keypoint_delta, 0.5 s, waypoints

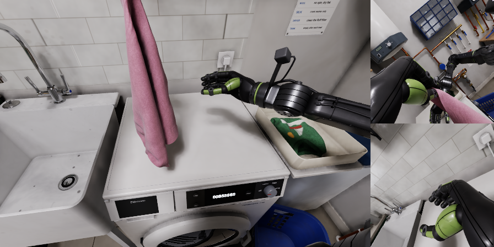R 61 238 433, -97 22 8, 8 1 100, 51, tips 15 14 125, 21 80 126, 3 80 125, -13 81 121, -27 82 110. L -81 -4 305, 52 84 -11, -82 54 18, 0, tips 12 -40 125, 21 -50 126, 4 -51 126, -13 -47 122, -28 -49 110. Base. Head -18 42. Camera 1317, 0 67 74, 100 0 0

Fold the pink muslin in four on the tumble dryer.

R500500500499500495500500504t500500500i500500500m500500500r500500500l500500500 L502501500498499495498500494t504482494i500510496m501507496r500500500l500500500 B500500500
